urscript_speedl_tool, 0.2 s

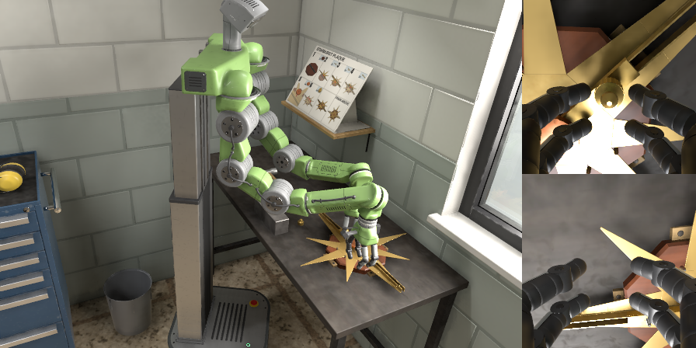R 378 944 1145, 0 100 0, -36 0 93, 38, tips 19 -27 146, 18 27 147, -18 27 146, -18 -27 146. L 393 989 1369, 0 100 0, 31 0 95, 32, tips 19 24 147, 18 -24 147, -18 -24 146, -18 23 146. Base. Camera 1864, 2 48 88, 100 -5 0

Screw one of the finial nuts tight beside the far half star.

speedl(in_tool([0.000, 0.000, 0.000, 0.00, 0.00, 0.00]), a=5) # right
rq_move(178) # right
set_thumb([0.000, 0.000, 0.000]) # right
set_index([0.000, 0.000, 0.000]) # right
set_middle([0.000, 0.000, 0.000]) # right
set_ring([0.000, 0.000, 0.000]) # right
speedl(in_tool([0.007, 0.036, 0.000, 0.04, 0.00, -2.15]), a=5) # left
rq_move(190) # left
set_thumb([0.000, 0.000, 0.000]) # left
set_index([0.000, 0.000, 0.000]) # left
set_middle([0.000, 0.000, 0.000]) # left
set_ring([0.000, 0.000, 0.000]) # left
set_base([0.000, 0.000, 0.00])
